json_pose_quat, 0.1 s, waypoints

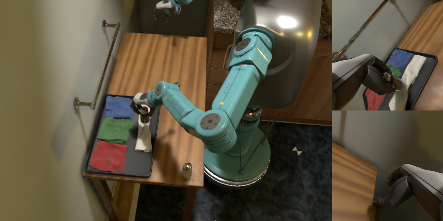R 567 -258 122, 14 -2 -99, 98 -12 14, 45, tips 15 16 124, 21 77 125, 4 77 125. L 407 352 140, 1 0 -100, -100 9 -1, 29, tips 15 -23 124, 22 -66 126, 4 -69 126. Base. Camera 83 983 1107, 20 -56 -81, -94 -34 0
{"right": {"position": [0.567, -0.258, 0.122], "rotation": [0.053, 0.747, 0.661, 0.048], "gripper": 0.045, "thumb": [0.015, 0.016, 0.124], "index": [0.021, 0.077, 0.125], "middle": [0.004, 0.077, 0.125]}, "left": {"position": [0.407, 0.352, 0.140], "rotation": [0.004, -0.675, 0.737, 0.000], "gripper": 0.029, "thumb": [0.015, -0.023, 0.124], "index": [0.022, -0.066, 0.126], "middle": [0.004, -0.069, 0.126]}, "base": [0.000, 0.000, 0.000]}

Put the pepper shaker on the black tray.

{"right": {"rotation": [0.053, 0.750, 0.657, 0.049], "thumb": [0.016, 0.016, 0.124], "index": [0.021, 0.076, 0.125], "middle": [0.004, 0.076, 0.125]}, "left": {"position": [0.385, 0.426, 0.131], "rotation": [0.004, -0.695, 0.719, 0.000], "gripper": 0.014, "thumb": [0.016, -0.039, 0.121], "index": [0.021, -0.057, 0.123], "middle": [0.004, -0.062, 0.124]}}
